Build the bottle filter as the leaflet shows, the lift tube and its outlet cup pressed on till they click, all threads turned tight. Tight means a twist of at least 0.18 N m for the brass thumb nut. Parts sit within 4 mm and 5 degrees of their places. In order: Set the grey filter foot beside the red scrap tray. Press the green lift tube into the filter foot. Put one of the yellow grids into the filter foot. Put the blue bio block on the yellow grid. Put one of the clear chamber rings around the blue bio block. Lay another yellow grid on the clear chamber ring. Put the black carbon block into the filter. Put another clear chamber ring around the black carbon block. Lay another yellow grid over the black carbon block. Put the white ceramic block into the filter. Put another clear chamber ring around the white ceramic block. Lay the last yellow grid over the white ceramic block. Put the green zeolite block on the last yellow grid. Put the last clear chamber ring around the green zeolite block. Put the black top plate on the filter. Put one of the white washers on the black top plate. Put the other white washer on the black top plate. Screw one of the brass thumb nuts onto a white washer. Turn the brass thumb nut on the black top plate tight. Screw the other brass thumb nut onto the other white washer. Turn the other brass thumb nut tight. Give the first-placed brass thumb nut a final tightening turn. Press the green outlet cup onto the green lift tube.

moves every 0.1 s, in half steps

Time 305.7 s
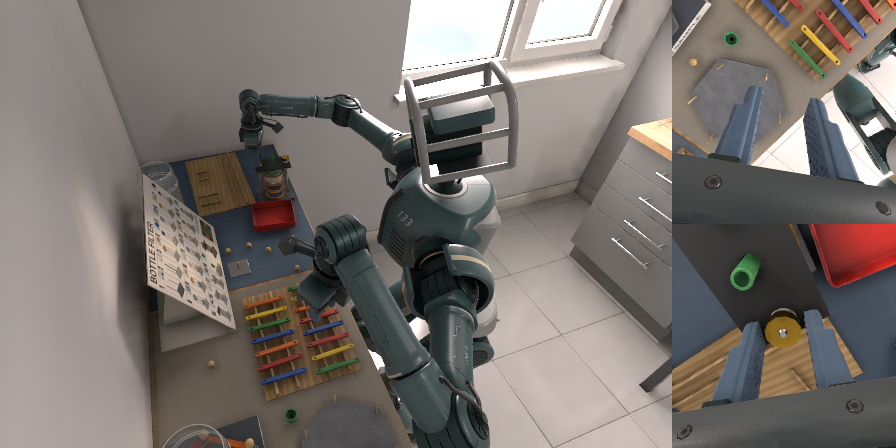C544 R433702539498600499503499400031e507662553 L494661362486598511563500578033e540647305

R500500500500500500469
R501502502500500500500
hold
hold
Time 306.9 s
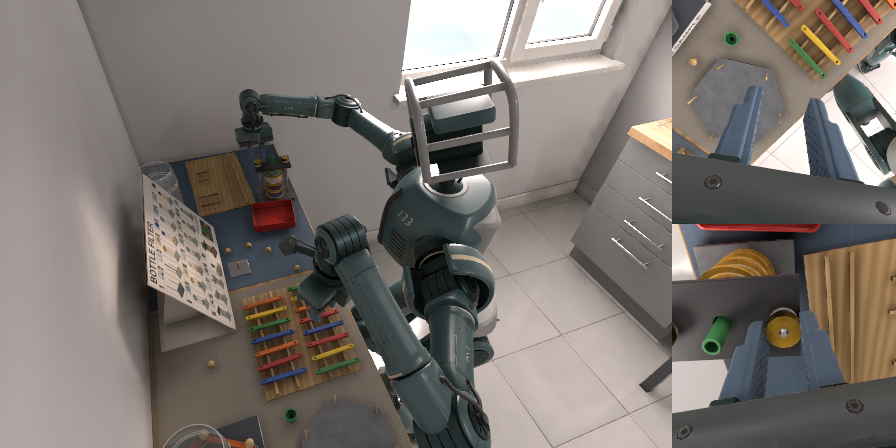C544 R433702539498600499406498465025e507662554 L494661362486598511563500578033e540646305

R500506500500616500500e505496502
R500506500499614498500
R499506498499616498500
R499506498499614498500
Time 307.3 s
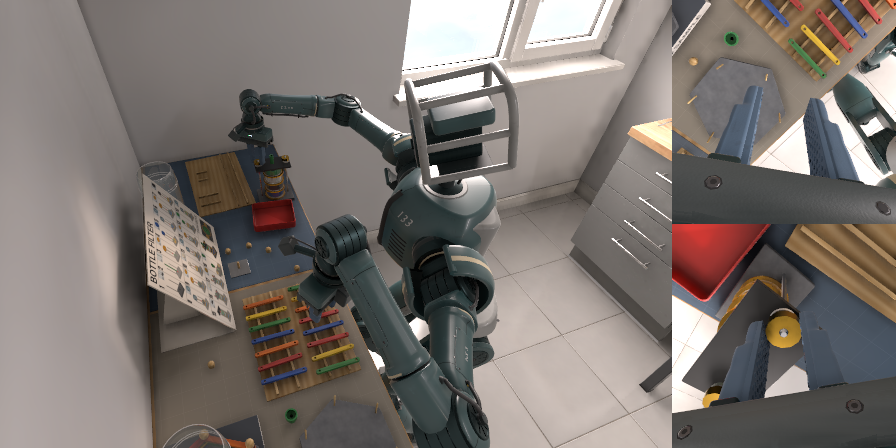C544 R434702539498600499411499545025e507661554 L494661362486598511563500578033e540647305

R499506498500616500500
R499506498499616498500
R499506498499616498500
R499506498499616498500
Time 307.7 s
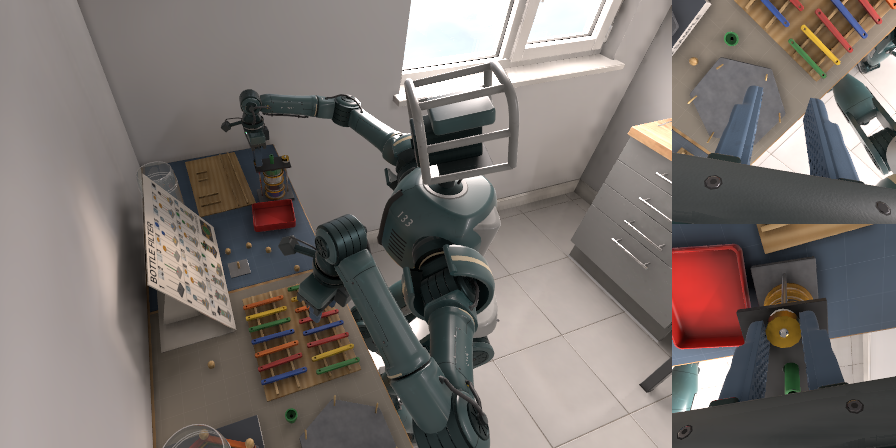C544 R434702539498600499474500596025e507662554 L494661362486598511563500578033e540647305

R500506500499616498500
R500506500499614498500
R500506500499616498500e500496500
R500506500499616498500
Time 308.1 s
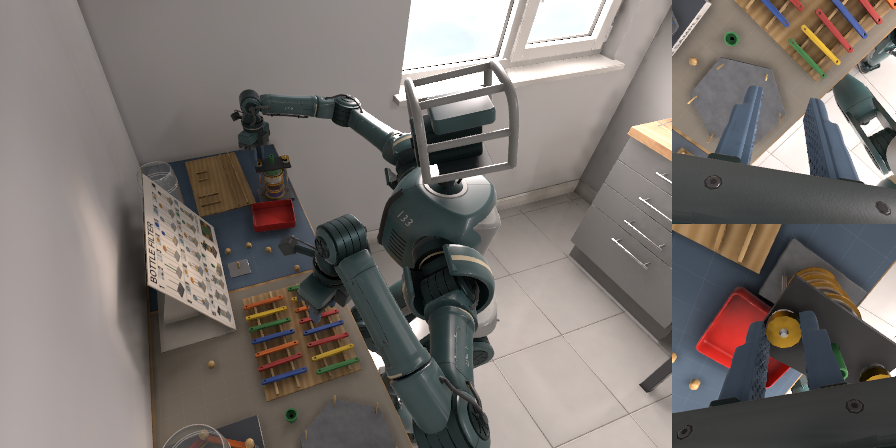C544 R434702539498600499553502584025e507662554 L494661362486598511563500578033e540647305

R500506500500616500500
R500506500500616500500
R500506500497616499500
R500506500497614499500
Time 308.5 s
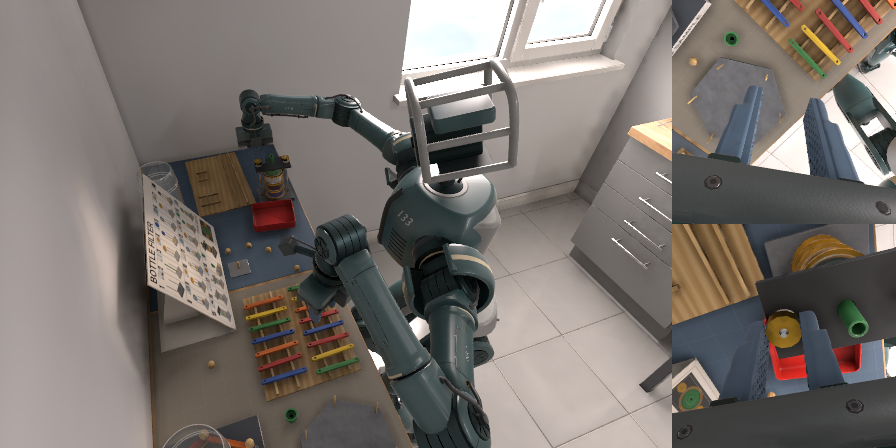C544 R434702539498600499598502518025e507662554 L494661362486598511563500578033e540646305

R500506500499616498500
R500506500500616500500
R500506500499616498500e500496500
R500506500499616498500
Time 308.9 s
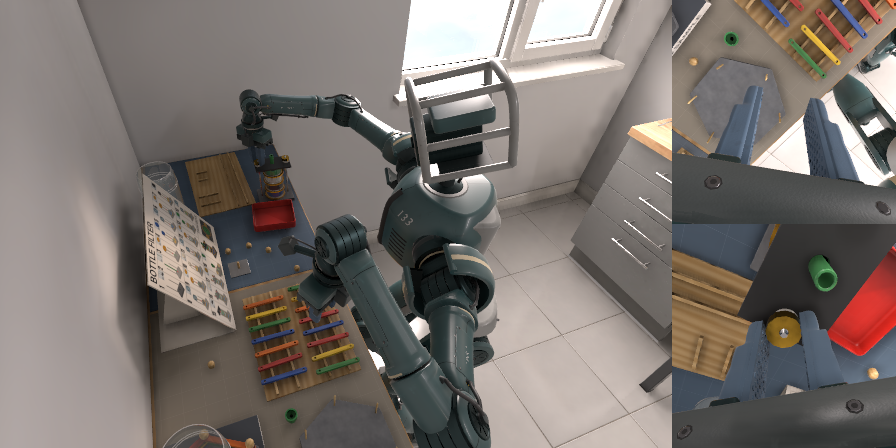C544 R433702539498600499580501440025e507662554 L494661362486598511563500578033e540646305

R500506500499608498500
R500506500499570498500
hold
hold
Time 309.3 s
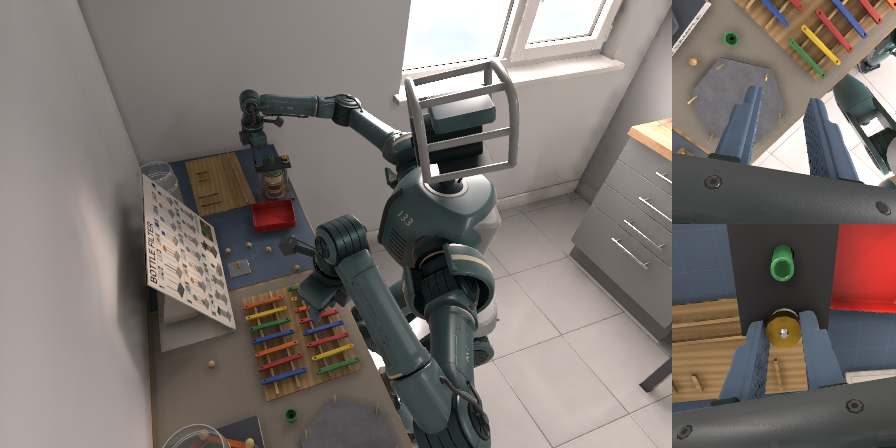C544 R433702539497600499548500412024e507662554 L494661362486598511563500578033e540646305

R500504500500500500500
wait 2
R500504500499498498510
R500504500499498498507
R500504500
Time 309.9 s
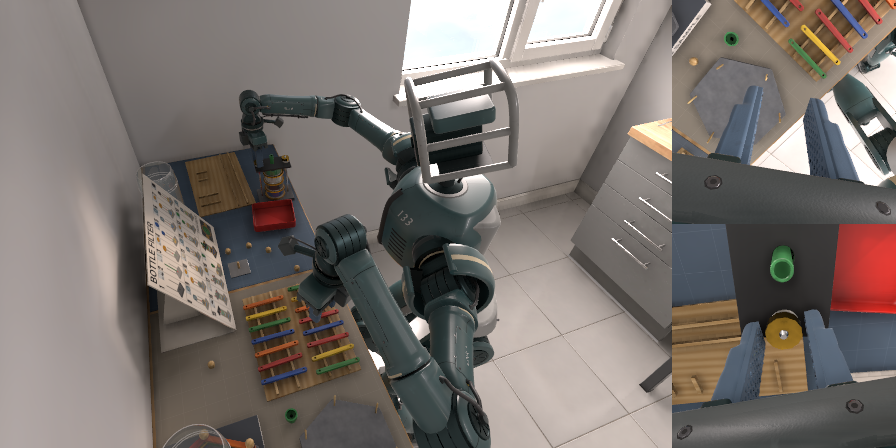C544 R433703539498600499548500412031e507662554 L494661362486598511563500578033e540646305

hold
R500500500501492502500
R500498500501454502500
R500498500500412500500
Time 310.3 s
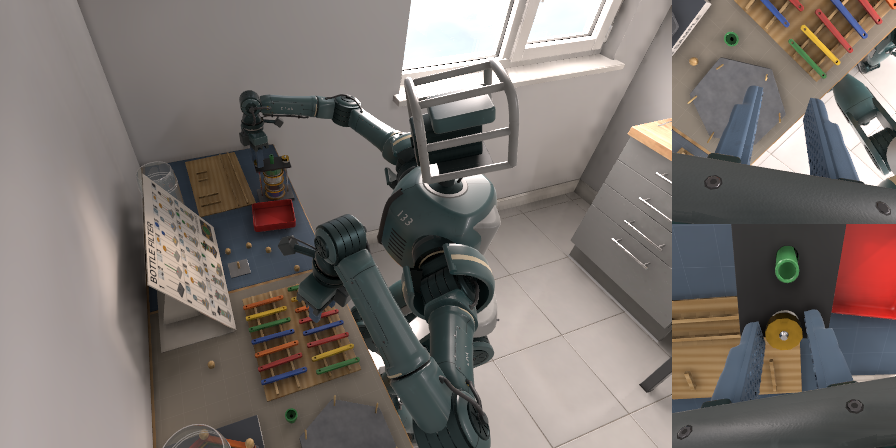C544 R433703539498600499559500419031e507662554 L494661362486598511563500578033e540646305

R500498500500390500500
R500498500501384502500
R500498500501386502500
R500498500500384500500
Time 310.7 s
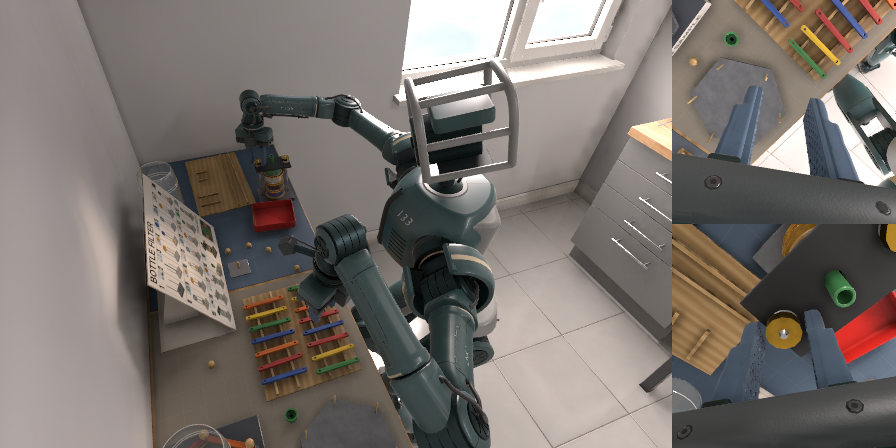C544 R434702539498600499599502486031e507662554 L494661362486598511563500578033e540646305

R500500500500384500500e502494499
R500500500501384502500
R500498500501384502500
R500498500501384502500
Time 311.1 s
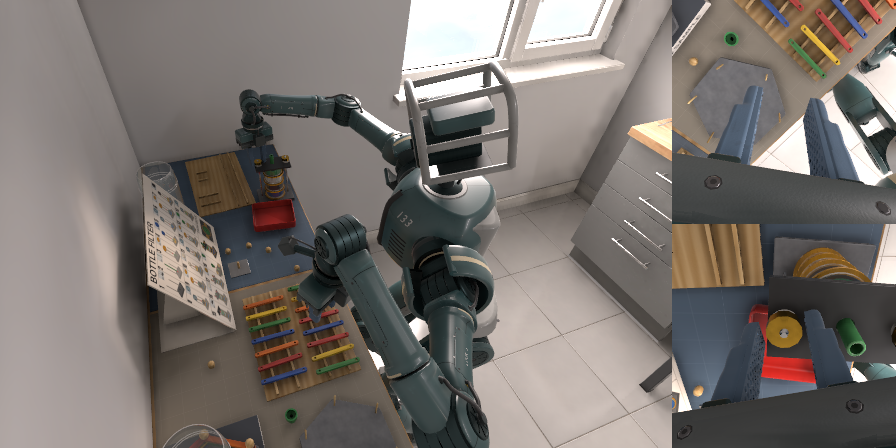C544 R434702539498600499577502564031e507662554 L494661362486598511563500578033e540647305

R500502500500384500500
R500502500500384500500
R500500500500384500500
R500500500501386502500
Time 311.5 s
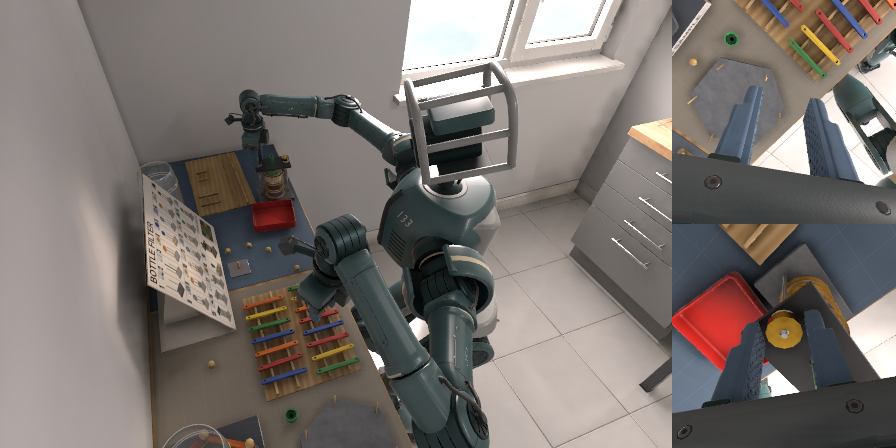C544 R434702539498600499504501600031e507662553 L494661362486598511563500578033e540647305

R500500500501386502500e498494501
R500500500500384500500
R500500500500384500500
R500502500500384500500
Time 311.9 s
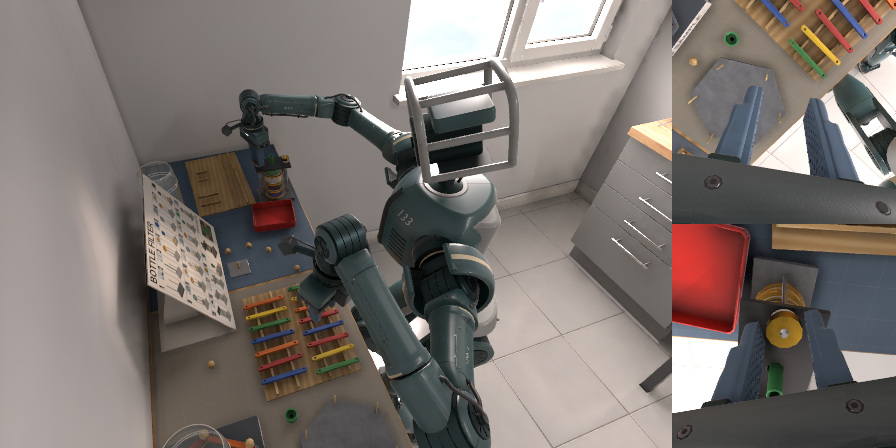C544 R434702539498600499429499571031e507662554 L494661362486598511563500578033e540646305

R500500500501384502500
R500500500501384502500
R500500500500384500500
R500500500500386500500
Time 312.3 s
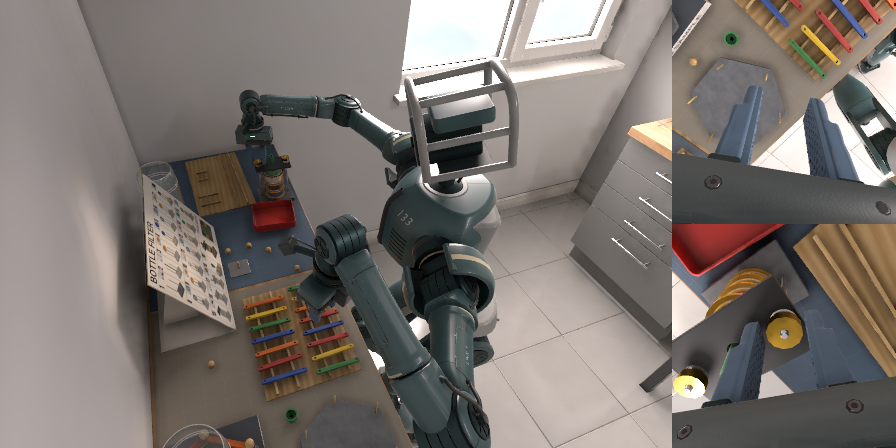C544 R434702539498600499400498495031e507662554 L494661362486598511563500578033e540646305

R500500500500384500500
R500500500500384500500
R500500500500384500500e497494499
R500500500500384500500
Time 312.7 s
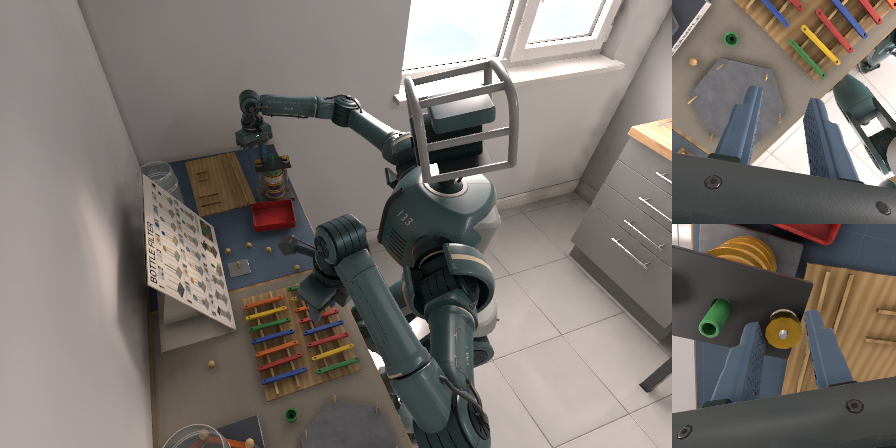C544 R433702539498600499436498423031e507662553 L494661362486598511563500578033e540646305

R500500500501384502500
R500500500501392502500
R500500500500430500500
hold
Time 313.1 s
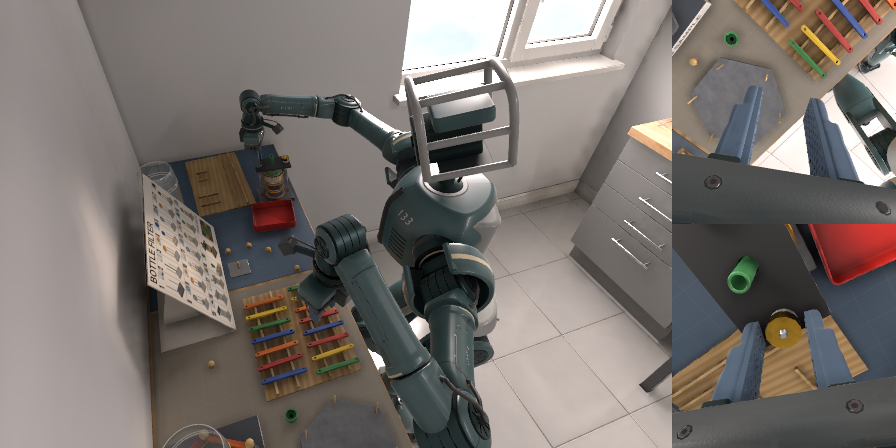C544 R434702539498600499501499400031e507662554 L494661362486598511563500578033e540646305

R500500500500496500500
R500500500500500500469
hold
hold
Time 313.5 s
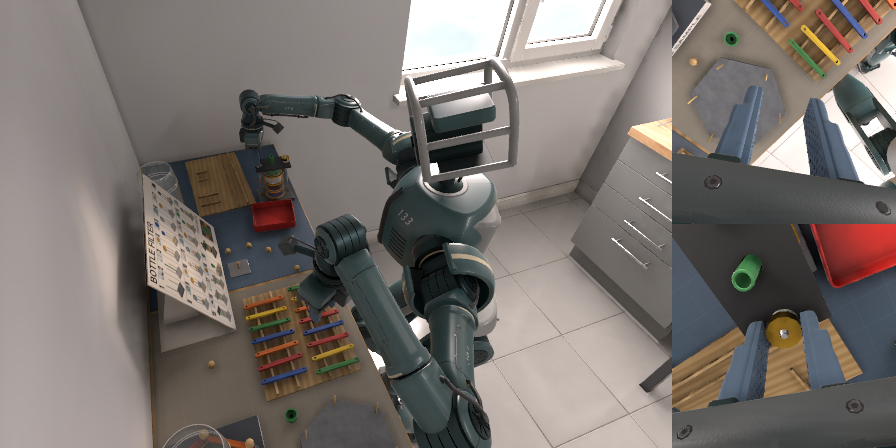C544 R434702539498600499503499400025e507662554 L494661362486598511563500578033e540646305

hold
R500500500500508500500
R500500500500544500500
R500502500500582500500
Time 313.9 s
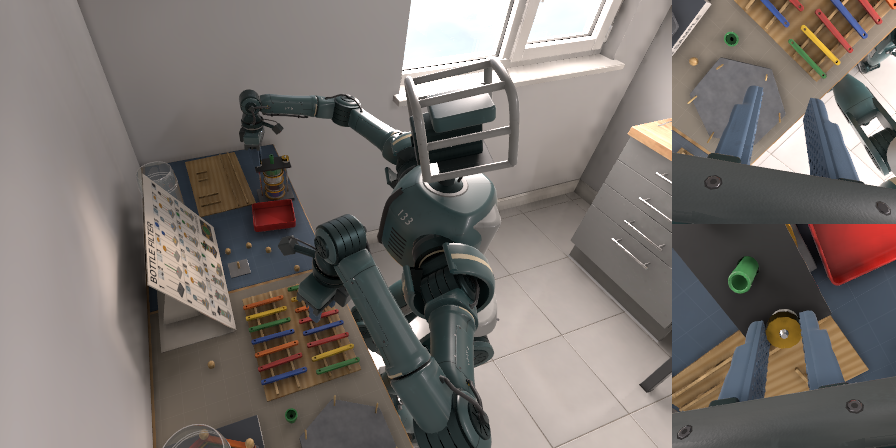C544 R434702539498600499491499400025e507662554 L494661362486598511563500578033e540646305

R500502500500602500500
R500504500499606498500
R500504500499610498500e502496499
R500504500500610500500
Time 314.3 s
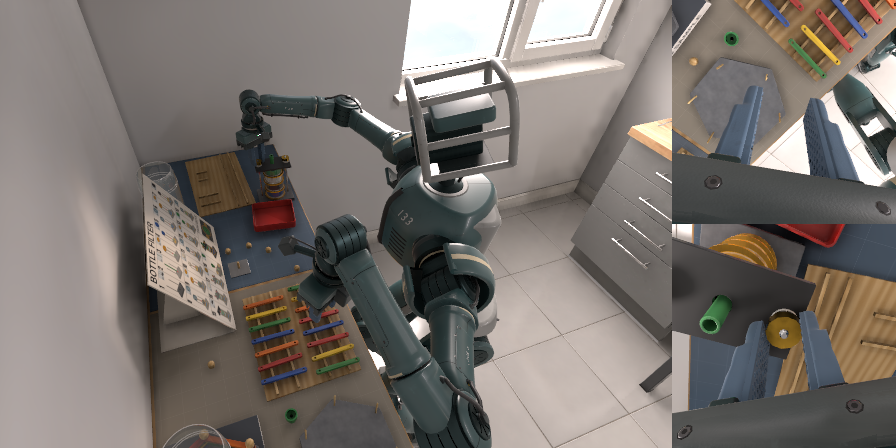C544 R434702539498600499426498433025e507662554 L494661362486598511563500578033e540646305

R500506500500608500500
R500504500499608498500
R500504500499608498500
R500506500499608498500
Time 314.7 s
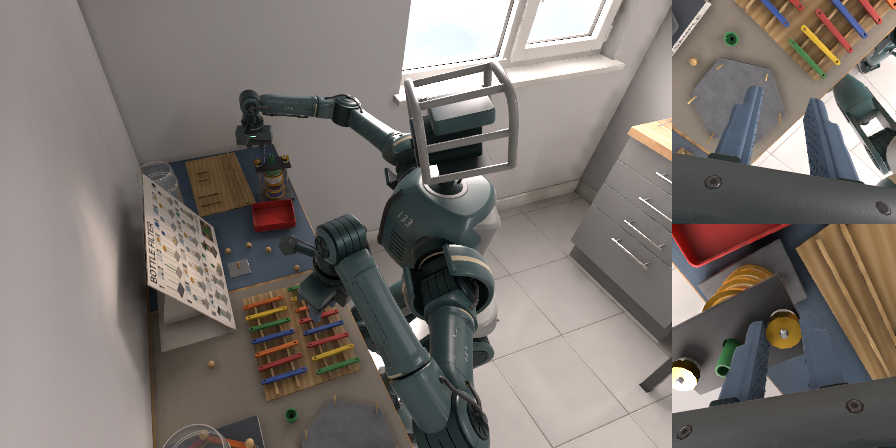C544 R434702539498600499400498505025e507662554 L494661362486598511563500578033e540647305

R500506500500608500500
R500506500499608498500
R500506500499608498500
R500504500499608498500e500498500
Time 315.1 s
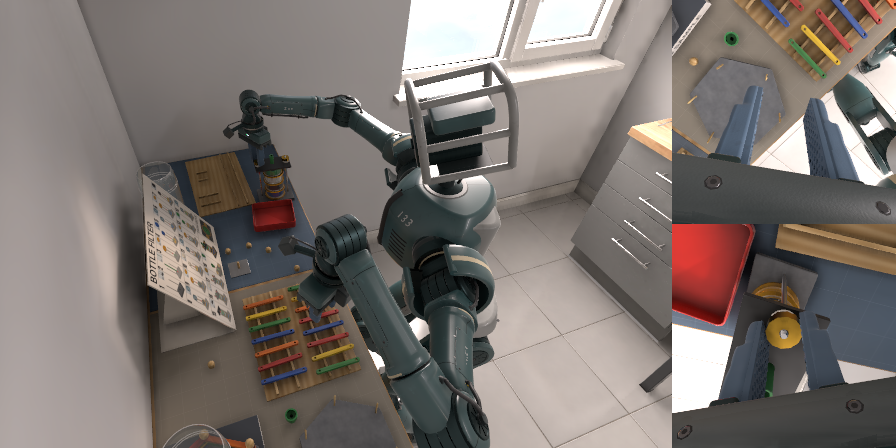C544 R433702539498600499432499574025e507662554 L494661362486598511563500578033e540647305

R500504500499608498500
R500504500500608500500
R500506500500606500500
R500506500499606498500
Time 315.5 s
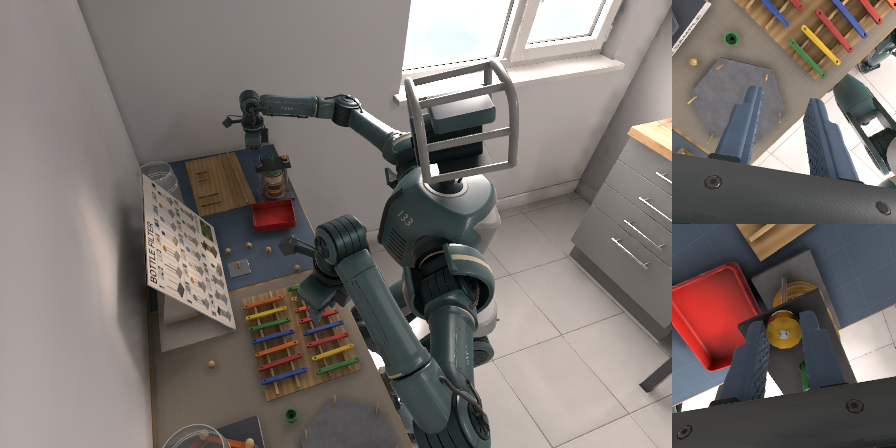C544 R433703539498600499503501600025e507662554 L494661362486598511563500578033e540646305

R500506500499608498500e497496499
R500506500499608498500
R500508500498610501500
R500508500500608500500
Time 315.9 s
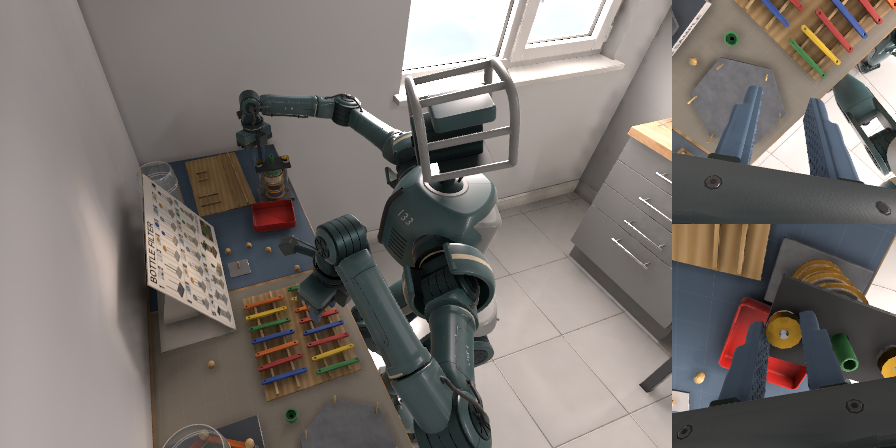C544 R433703539498600499572502569025e507662554 L494661362486598511563500578033e540646305

R500510500499608498500
R500510500499606498500
R500510500499608498500
R500512500499602498500
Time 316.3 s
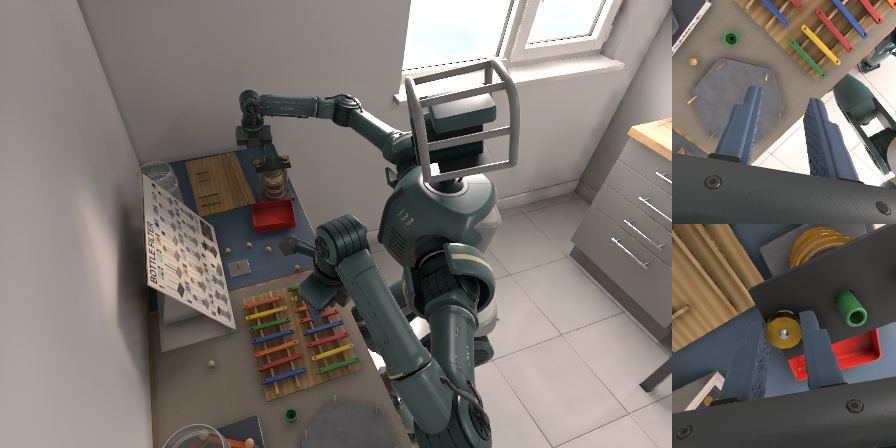C544 R433703539498600499600502499025e507662554 L494661362486598511563500578033e540646305

R500512500499566498500
hold
hold
hold
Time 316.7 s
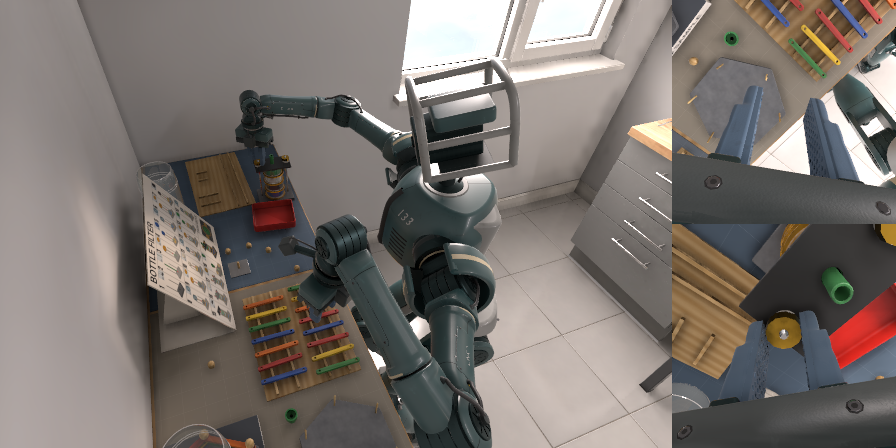C544 R433703539498600499595502470024e507662554 L494661362486598511563500578033e540646305

R500510500500546500500e505496502
R500510500499586498500
R500510500499568498500
R500510500499528498500
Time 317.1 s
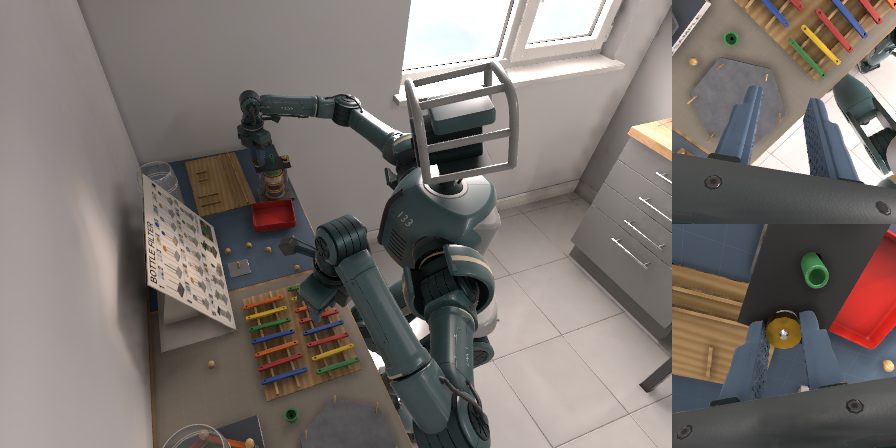C544 R433703539498600499577501436025e507662554 L494661362486598511563500578033e540647305

hold
hold
R500510500499532498500
R500510500499560498500
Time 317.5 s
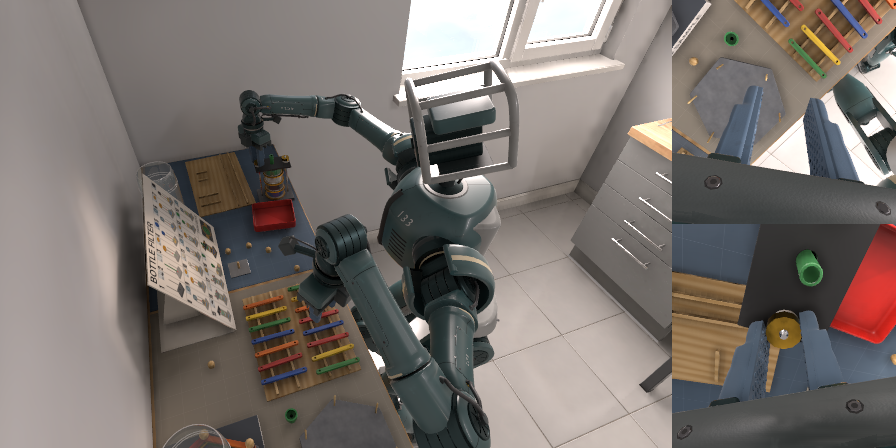C544 R433703539498600499570501428024e507662554 L494661362486598511563500578033e540647305

R500510500499550498500
hold
hold
hold
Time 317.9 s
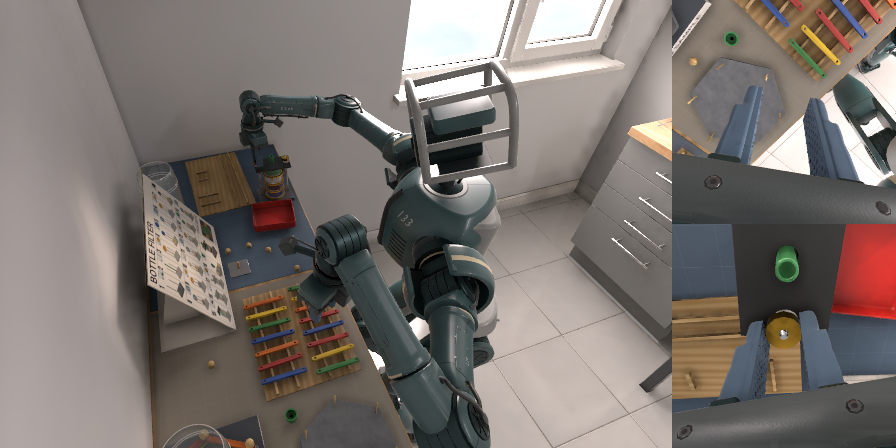C544 R433703539498600499553500415024e507662554 L494661362486598511563500578033e540647305

R500510500500502500510
R500510500500502500507
hold
hold
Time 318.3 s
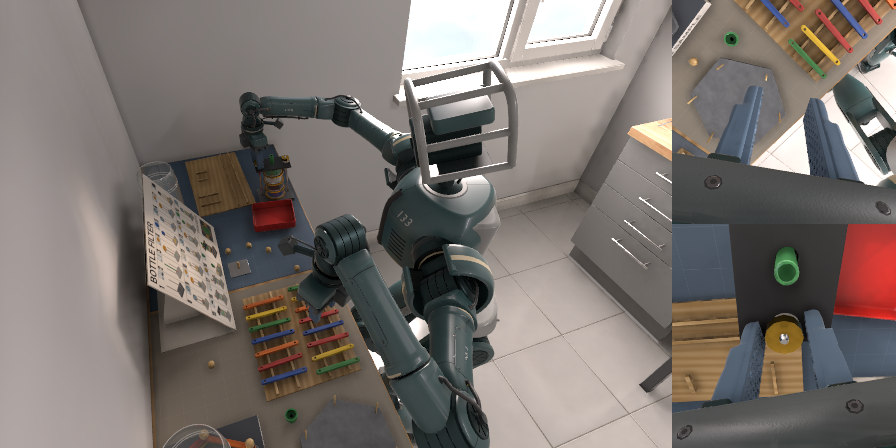C544 R433704539498600499552501415031e507662554 L494661362486598511563500578033e540647305

R500496500
R500494500
R500494500500478500500
R500496500500442500500
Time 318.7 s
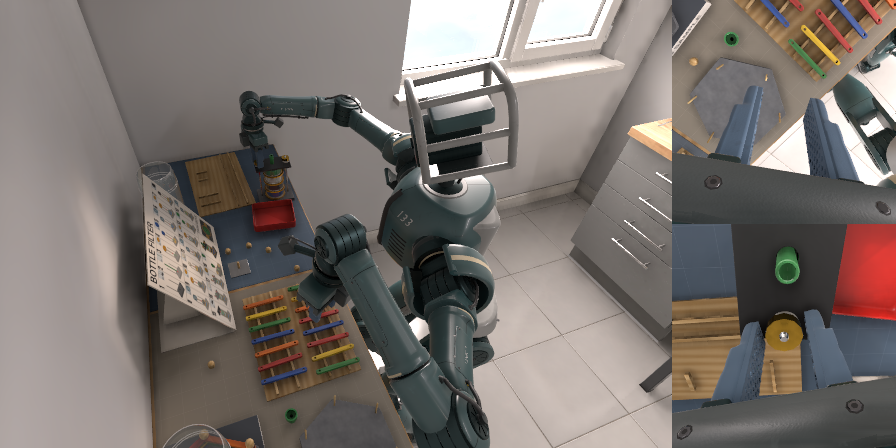C544 R433703539498600499556501417031e507662554 L494661362486598511563500578033e540647305

R500496500500414500500
R500498500500404500500
R500498500500402500500
R500500500500402500500
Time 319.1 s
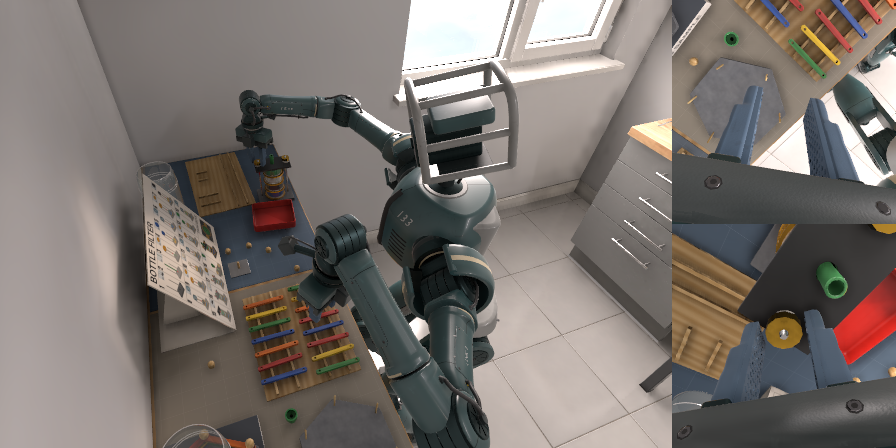C544 R434703539498600499595501468031e507662554 L494661362486598511563500578033e540647305

R500498500500424500500
R500500500501462502500
hold
R500500500500500500500
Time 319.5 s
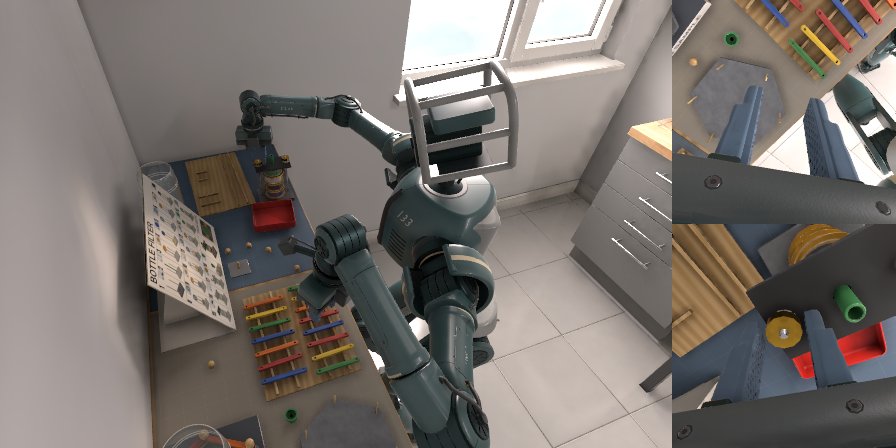C544 R434703539498600499600502503031e507662554 L494661362486598511563500578033e540647305

R500500500500500500469
hold
hold
hold
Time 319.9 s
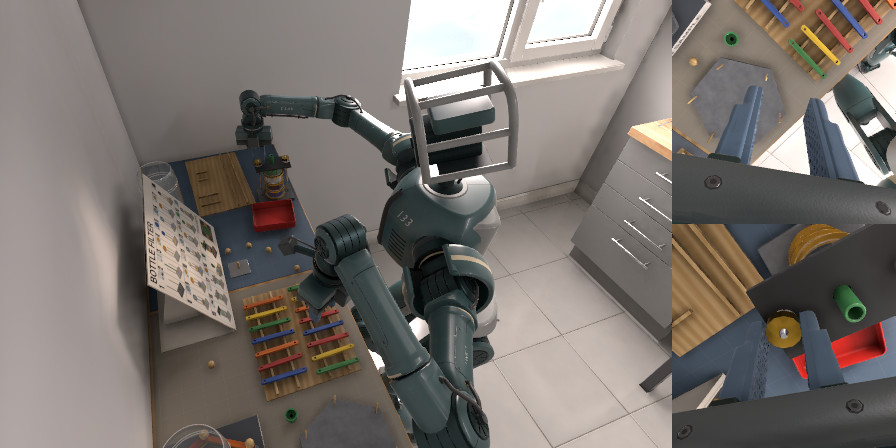C544 R434703539498600499600502503024e507662554 L494661362486598511563500578033e540647305

R500502500
R500506500
R500510500500510500500
R500512500500526500500
R500512500499532498500
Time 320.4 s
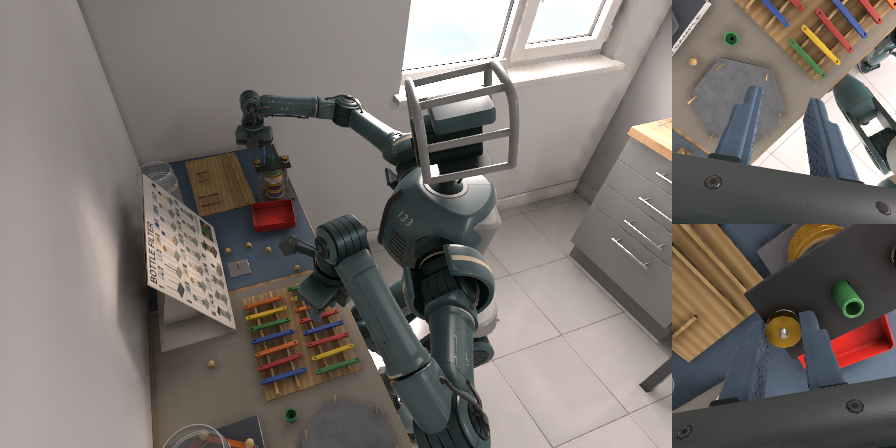C544 R433703539497600499600503493025e507662554 L495661362486598511563500578033e540647305

hold
R500512500499508498500
hold
hold
R500506500
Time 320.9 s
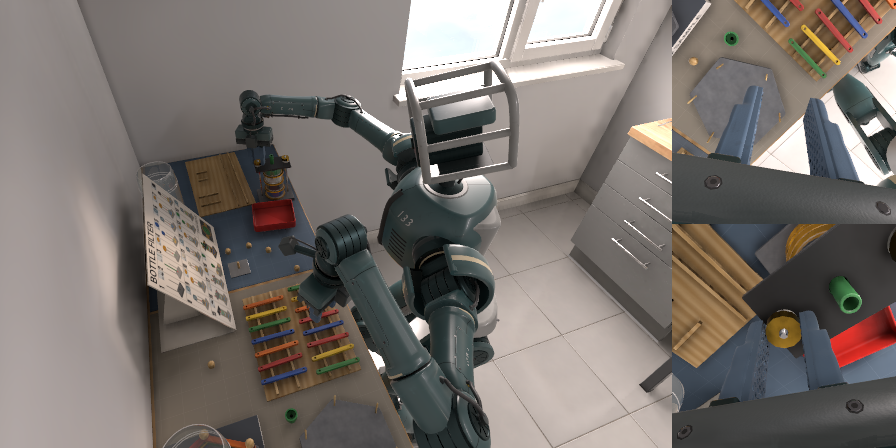C544 R433703539498600499599502488025e507663554 L494661362486598511563500578033e540647305

R500502500500502500512
R500500500
hold
hold
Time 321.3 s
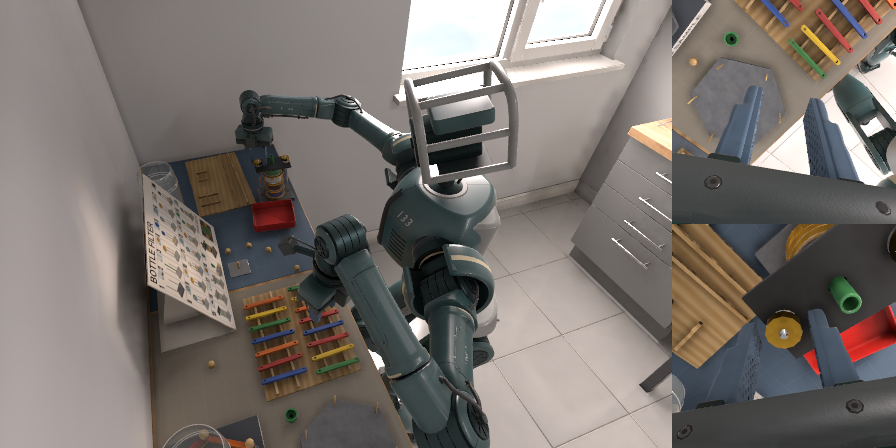C544 R434703539498600499599502487037e507663554 L494661362486598511563500578033e540647305

hold
hold
R500486500e502488499
R501470502
R507448502500494500500
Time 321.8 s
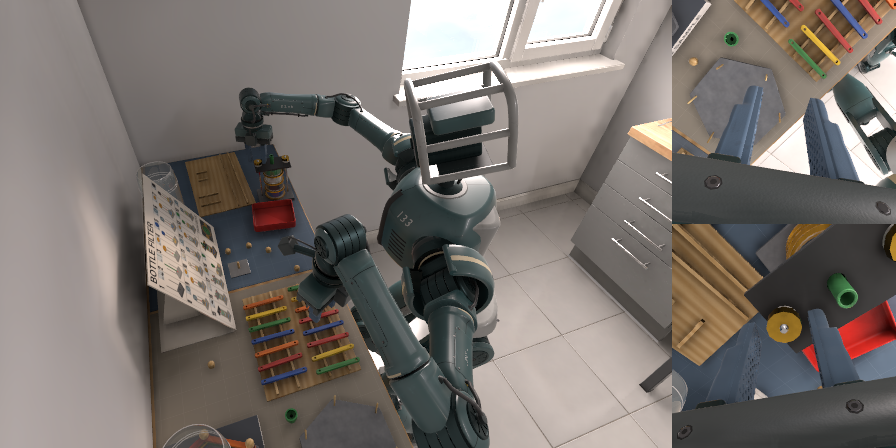C544 R434700539497600499599502487037e507661553 L494661362486598511563500578033e540647305

R517434504499486498500
R528438511500474500500
R538458515500466500500
R544478515500462500500
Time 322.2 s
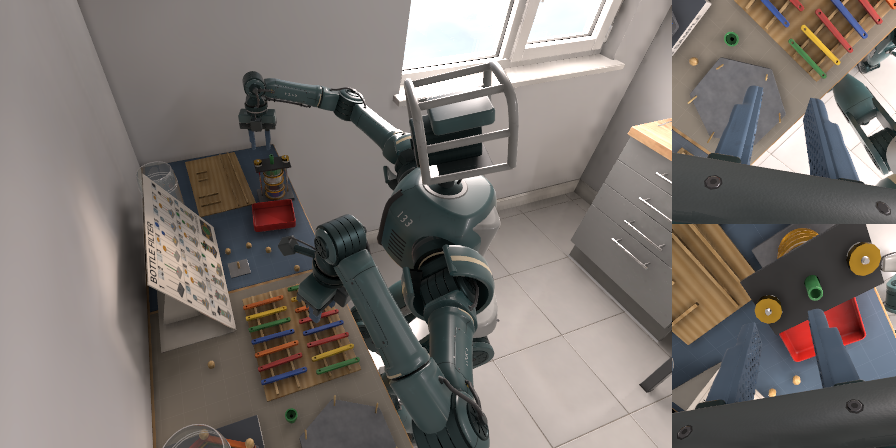C544 R439688541498600499600502504037e510657555 L494661362486598511563500578033e540647305

R544488515500462500500
R544498515501460497500
R542506514501460497500
R542518514500462500500
